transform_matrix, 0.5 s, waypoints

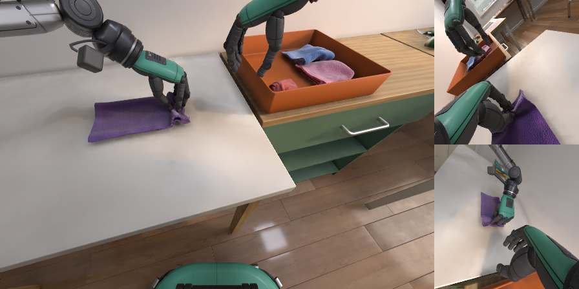R 570 -67 922, 1 5 -100, 32 95 5, 40, tips 15 19 125, 21 75 125, 4 74 125, -12 75 122, -27 77 109. L 567 105 821, 1 -2 -100, -24 97 -2, 3, tips 16 -32 125, 22 -49 125, 8 -51 126, -12 -47 122, -28 -49 109. Base. Head 0 32. Camera 244 0 1088, 60 0 -80, 0 -100 0
right matrix: -0.948 0.319 0.011 0.570 0.319 0.947 0.047 -0.067 0.004 0.048 -0.999 0.922; gripper: 0.040; thumb: 0.015 0.019 0.125; index: 0.021 0.075 0.125; middle: 0.004 0.074 0.125; ring: -0.012 0.075 0.122; little: -0.027 0.077 0.109
left matrix: -0.972 -0.235 0.006 0.567 -0.235 0.972 -0.023 0.105 0.000 -0.023 -1.000 0.821; gripper: 0.003; thumb: 0.016 -0.032 0.125; index: 0.022 -0.049 0.125; middle: 0.008 -0.051 0.126; ring: -0.012 -0.047 0.122; little: -0.028 -0.049 0.109
base: 0.000 0.000 0.000
head: -0.001 0.559

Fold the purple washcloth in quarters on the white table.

right matrix: -0.948 0.319 0.011 0.571 0.319 0.947 0.047 -0.067 0.005 0.048 -0.999 0.921
left matrix: -0.972 -0.235 0.005 0.566 -0.235 0.971 -0.047 0.113 0.006 -0.047 -0.999 0.837; gripper: 0.000; thumb: 0.019 -0.070 0.107; index: 0.018 -0.029 0.116; middle: 0.005 -0.039 0.120; ring: -0.012 -0.046 0.122; little: -0.027 -0.049 0.109
base: 0.000 0.000 -0.001
